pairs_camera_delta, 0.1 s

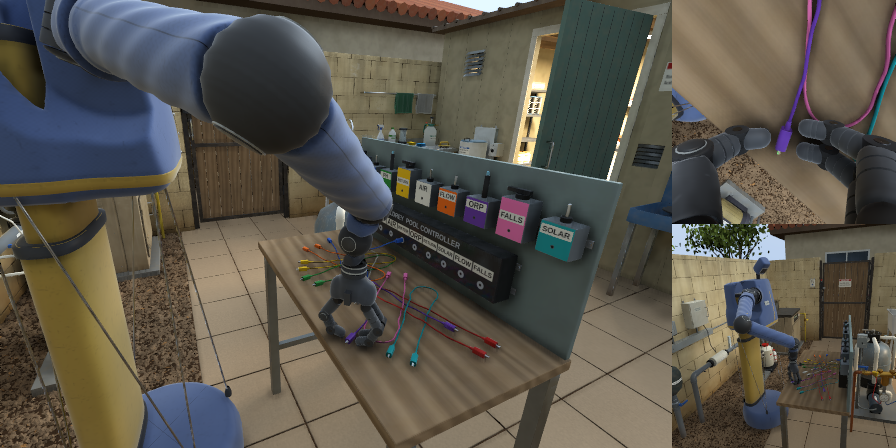R 37 283 841, -2 95 33, 94 13 -31, 30, tips 0 -27 158, 15 26 160, -15 26 160. Base. Camera 550, 2 -94 -33

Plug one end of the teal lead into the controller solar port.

position x=+0 y=-4 z=-1 thumb thumb_x=+0 thumb_y=+0 thumb_z=+0 index index_x=+0 index_y=+0 index_z=+0 middle middle_x=+0 middle_y=+0 middle_z=+0 | base forward=+0 left=+0 turn_left=+0.0
